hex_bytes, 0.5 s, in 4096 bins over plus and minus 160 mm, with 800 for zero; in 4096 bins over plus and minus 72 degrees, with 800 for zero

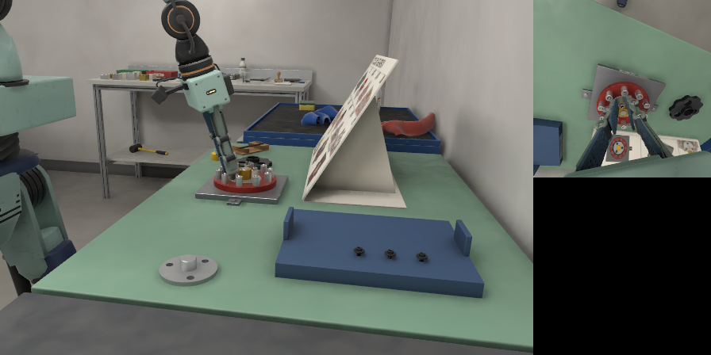R -72 228 864, 28 95 12, -39 0 92, 18. Base. Camera 1137, 1 29 96, 100 -2 0

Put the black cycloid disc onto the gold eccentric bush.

5F3A926EE8058A1827B1C800800800
